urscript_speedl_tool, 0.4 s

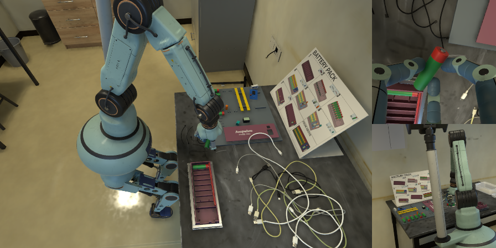R 62 790 559, 5 98 17, 96 0 -27, 23, tips 0 -21 146, 16 9 146, -17 9 146. Base. Camera 880, -4 77 64, 100 5 0

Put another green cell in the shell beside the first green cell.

speedl(in_tool([-0.185, 0.004, -0.029, 0.07, 0.17, 1.85]), a=5)
rq_move(240)
set_thumb([0.000, 0.000, 0.000])
set_index([0.000, 0.000, 0.000])
set_middle([0.000, 0.000, 0.000])
set_base([0.000, 0.000, 0.000])
